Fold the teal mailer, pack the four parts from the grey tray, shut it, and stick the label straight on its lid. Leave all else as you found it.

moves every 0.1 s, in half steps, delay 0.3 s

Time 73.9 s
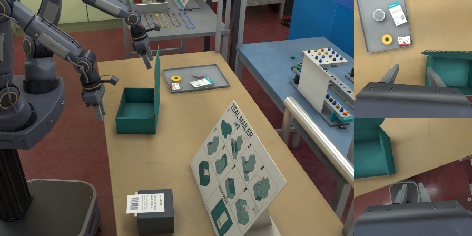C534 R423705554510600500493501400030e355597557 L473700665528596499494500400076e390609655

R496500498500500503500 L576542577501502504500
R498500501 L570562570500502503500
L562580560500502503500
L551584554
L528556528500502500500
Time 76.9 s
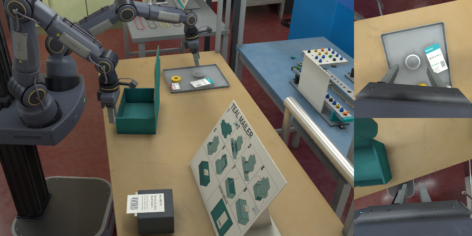C534 R439703552500600500494500400030e377597559 L526721703521598498492500400076e442642679

L502514499500498500500
L505528496
L503530497500498500500
L499524498
L499514498
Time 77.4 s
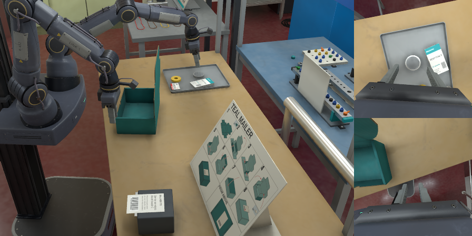C534 R439703552500600500494500400030e377597559 L527724703521598498493500400076e443644679

L499504498
hold
hold
hold
L497524500
L497550500
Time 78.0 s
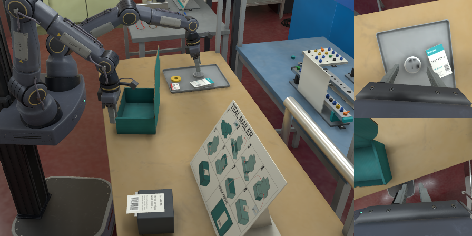C534 R439703552500600500494500400030e377597559 L527727703521598498494500400076e444646679

L497560500501498502500
L497548500
L497528500500500500500
L497508500
hold
